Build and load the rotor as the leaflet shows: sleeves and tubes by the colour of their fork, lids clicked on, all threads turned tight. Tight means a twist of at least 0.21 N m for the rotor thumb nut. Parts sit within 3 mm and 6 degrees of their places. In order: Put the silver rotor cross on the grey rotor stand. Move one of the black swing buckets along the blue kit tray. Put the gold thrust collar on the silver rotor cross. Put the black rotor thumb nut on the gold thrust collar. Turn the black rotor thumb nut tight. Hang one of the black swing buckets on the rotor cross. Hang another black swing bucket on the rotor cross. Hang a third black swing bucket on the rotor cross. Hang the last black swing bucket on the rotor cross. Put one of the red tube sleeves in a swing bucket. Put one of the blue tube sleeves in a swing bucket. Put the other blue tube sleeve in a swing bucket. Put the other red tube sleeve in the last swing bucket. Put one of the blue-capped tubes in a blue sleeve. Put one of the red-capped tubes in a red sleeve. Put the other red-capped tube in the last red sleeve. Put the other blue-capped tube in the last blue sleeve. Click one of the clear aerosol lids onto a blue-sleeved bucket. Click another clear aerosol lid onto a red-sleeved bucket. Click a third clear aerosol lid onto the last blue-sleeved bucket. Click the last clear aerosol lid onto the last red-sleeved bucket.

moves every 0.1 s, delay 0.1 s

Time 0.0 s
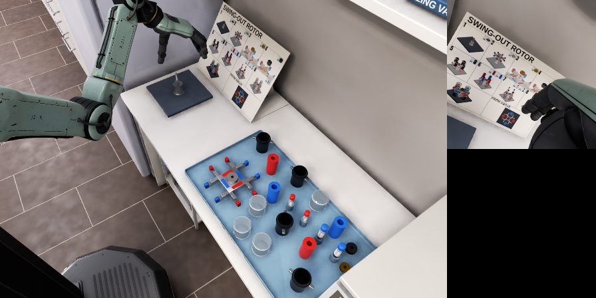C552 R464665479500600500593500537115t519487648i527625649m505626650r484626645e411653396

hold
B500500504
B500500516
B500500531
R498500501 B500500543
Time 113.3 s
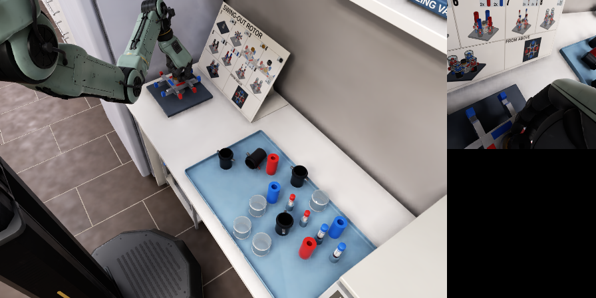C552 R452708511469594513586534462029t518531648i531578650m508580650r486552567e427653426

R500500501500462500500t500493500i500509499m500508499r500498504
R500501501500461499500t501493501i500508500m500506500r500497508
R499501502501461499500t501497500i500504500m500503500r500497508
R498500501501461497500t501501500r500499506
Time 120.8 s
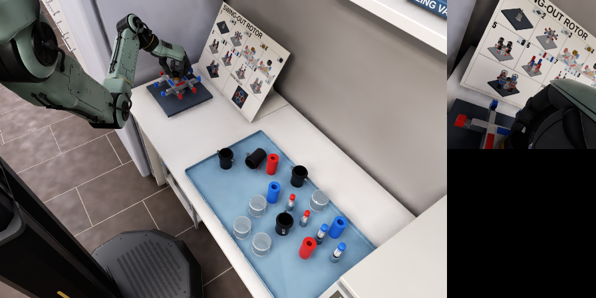C552 R451707510501600502598499522022t512536648i531578650m508575649r487552567e418663413

Rt502500500i500501500m500501500
Rt502500500i500502500m500502500
Rt503495500i500505500m500506500r500499501
Rt506490500i500508500m500511500r500498505
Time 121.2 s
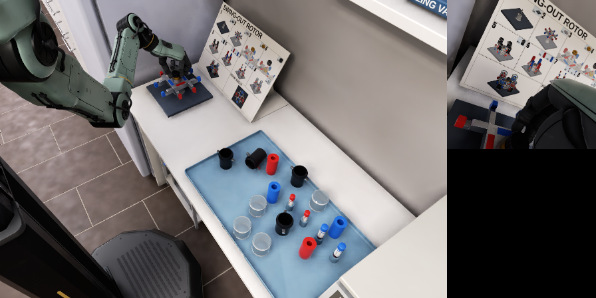C552 R451707510501600501598499522025t512535648i531580650m508577649r487552567e418662413

Rt507490500i500506500m500508501r500497508
Rt504495501i500502500m500503501r500497508
Rt502500501r500499506
Rr500500504
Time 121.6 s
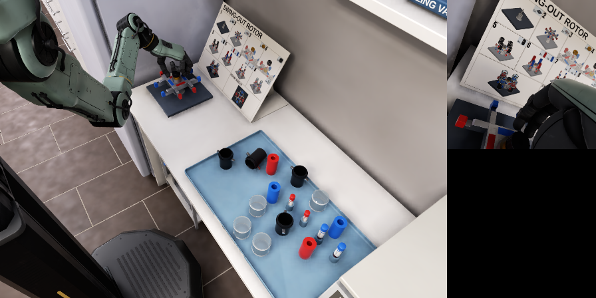C552 R451708510500600501598499522043t519525649i531587650m508587650r487548576e418662414

Rt500501500
hold
hold
R500489502499500500500t500499500i500501500m500501500
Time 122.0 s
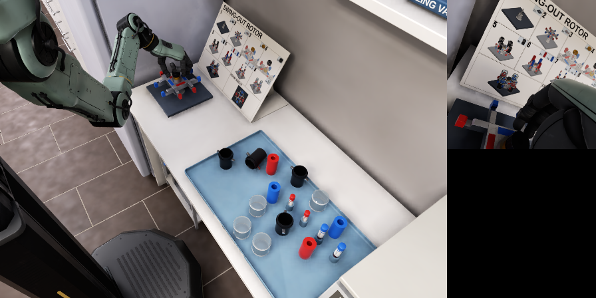C552 R451708510500600501598499522041t519526649i531586650m508586650r487549579e418662414

R502479501499500501500t500495500i500505500m500505500
R509479487499498502500t500492500i500508500m500508500
R516485470499496503500t500490500i500510500m500510500
R522493456499494504500t500492500m500508500
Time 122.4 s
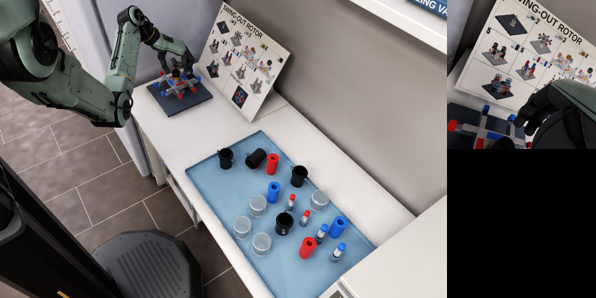C552 R454700506499600499597502524054t519520649i531593650m508593650r487549579e419662413

R527499449499492504500
R528504447498492504500
R528505447497492505500
R527505448497492505500
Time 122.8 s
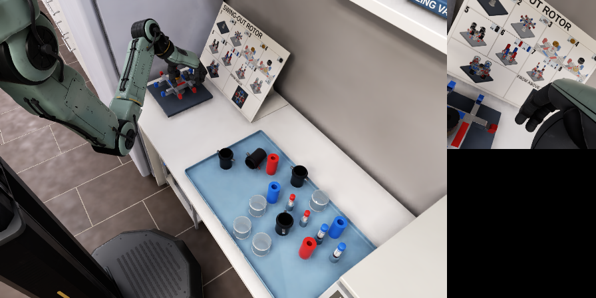C552 R465700484492600497593508535065t519514649i531598650m508599650r487549579e423670395

R527506448498492504500
R528506448498492504500
R527505448497492504500
R527505448497492504500
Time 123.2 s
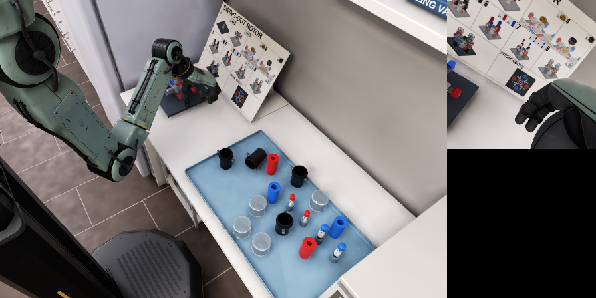C552 R479702457485599492586517548066t519514649i531598650m508599650r487549579e424675376

R527506448497492504500
R527506448496492503500
R527505449496492503500
R526505452497493503500
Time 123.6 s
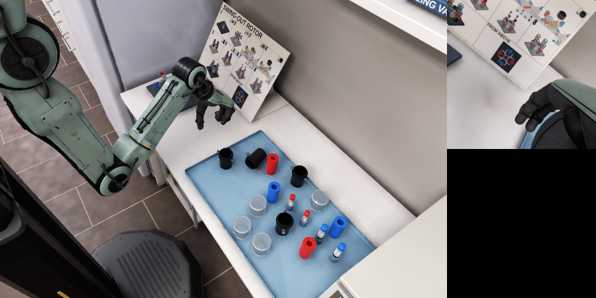C552 R491705434480597486578524557066t519514649i531598650m508599650r487549579e423676368

R523505456497494503500
R518504464497494502500
R513503475497496501500
R507501487498498501500
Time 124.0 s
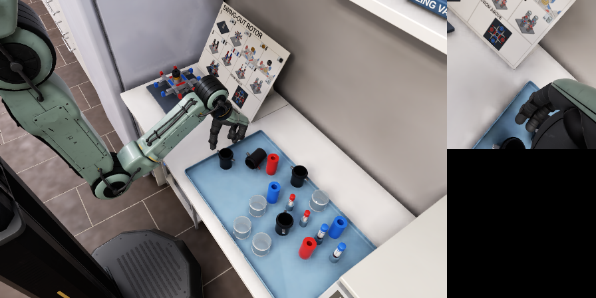C552 R500707418478596481572529563066t519514649i531598650m508599650r487549579e425676367

hold
R500500500
hold
R500502500
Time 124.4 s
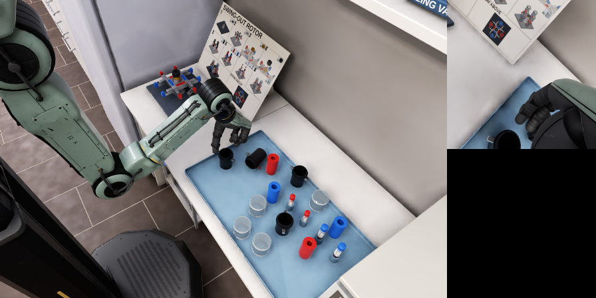C552 R500707417478595480572530563066t519514649i531598650m508599650r487549579e425676367

R500514500
R500526501500499499500
R500528500
R500524500
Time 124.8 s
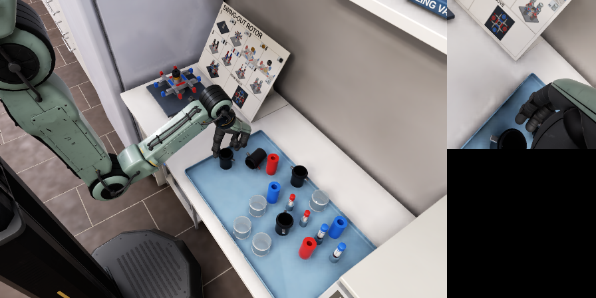C552 R500716417479596480571530564066t519514649i531598650m508599650r487549579e422676365

R500514500
hold
hold
hold
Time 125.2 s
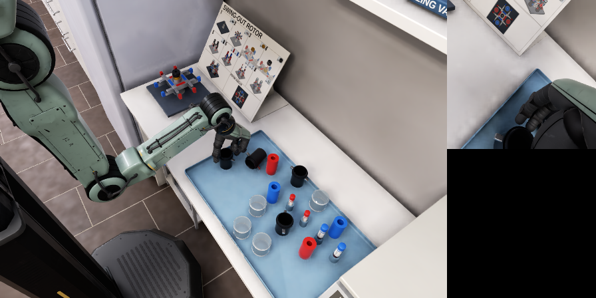C552 R500719417479596480571529564066t519514649i531598650m508599650r487549579e421676365

Rt500506500i500497500m500496500
Rt500507500i500495500m500495500
Rt500506500i500495500m500495500
Rt500504500i500495500m500495500
Rt500504500i500494500m500495500
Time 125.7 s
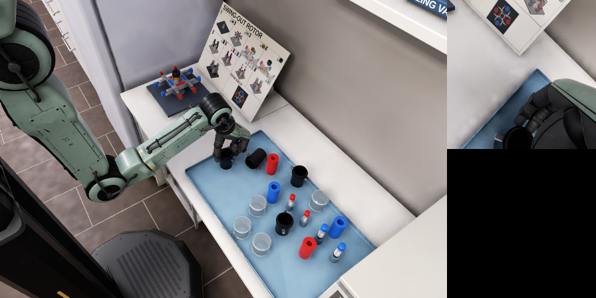C552 R500719417479596480571529564054t519520649i531593650m508594650r487549579e421676365

Rt500504500i500494500m500495500
Rt500504500i500494500m500495500
Rt500505500i500494500m500495500
Rt500500499i500499500m500494500
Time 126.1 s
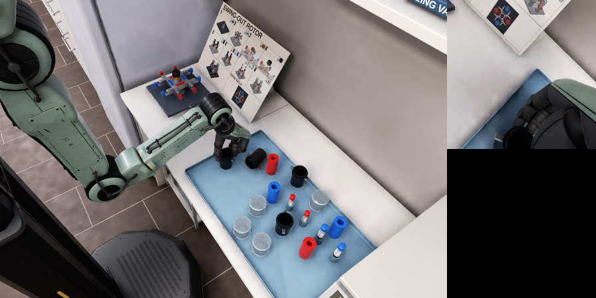C552 R500719417479596480571529564043t519524649i531586650m508587650r487549579e421676365

Rt500504499i499498499m500499499
Rt501509499i499496499m500498499r500500498
Rt501514498i499494499m500496498r500500496
R499492503t501514498i499493499
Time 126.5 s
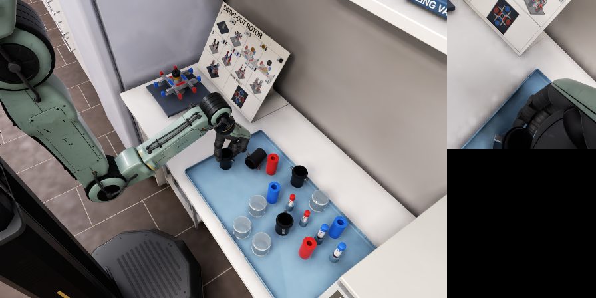C552 R500719417479596480571529564041t519525649i531585650m508586650r487549578e421676365

R498478507i499492498m500493498r500500497
R495471519500502500500r500500497
R489472537500504500500r500500497
R485478550500505500500t501513497r500501497
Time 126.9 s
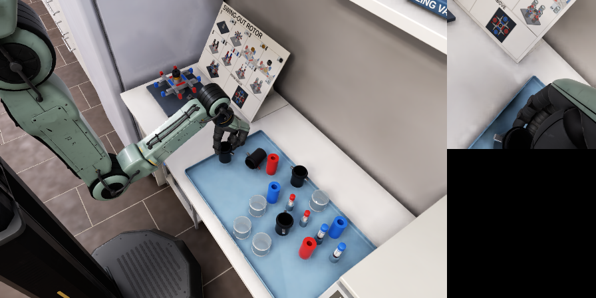C552 R498710423479596480573529562040t519526649i531584650m508585650r487549573e425676368

R483485556500505501500r500501497
R482490556500505501500
R482491556500505500500i499493499r500501497
R482492555501505500500
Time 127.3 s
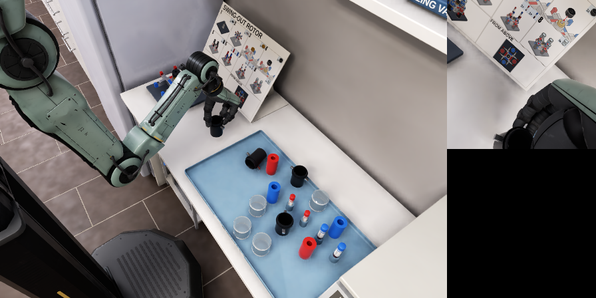C552 R491704445477596481577530557040t519526649i531584650m508585650r487550570e430674377

R483492556501505500500
R483492556501506500500r500501499
R483492556501506500500
R482492556501505500500
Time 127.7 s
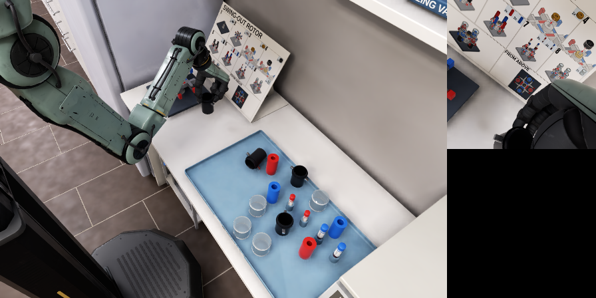C552 R482700473476596483582529549040t519526649i531585650m508585650r487551568e434668397

R482492556501505500500
R483492555501505500500
R483493555501505500500
R483495554501505500500
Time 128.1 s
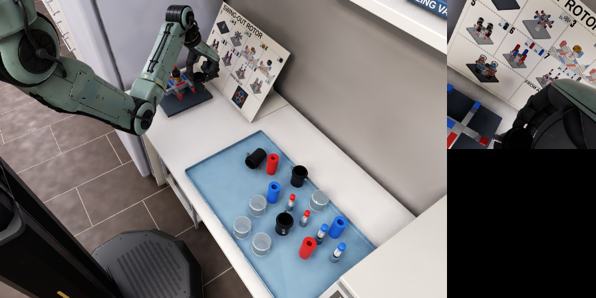C552 R474697498474595485586530542040t519526649i531585650m508585650r487551568e435659416

R484497551501505500500
R488502541501504500500
R493510526501503500500
R497511512
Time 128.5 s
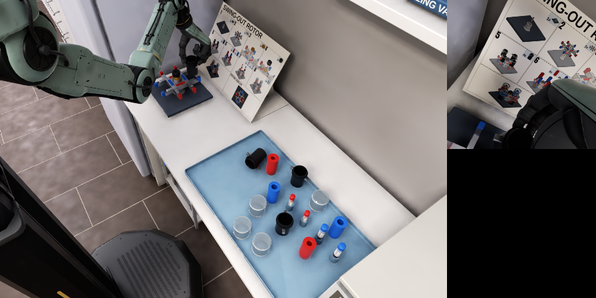C552 R467697517473595487588530537040t519526649i531585650m508585650r487551568e435650428

R500506503
hold
hold
hold
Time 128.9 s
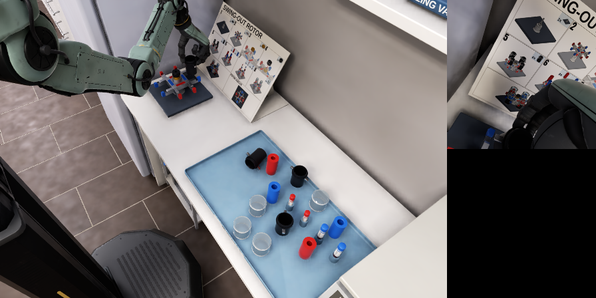C552 R466700520473595488588530536040t519526649i531585650m508585650r487551568e434648430

hold
hold
R501499499
hold
hold
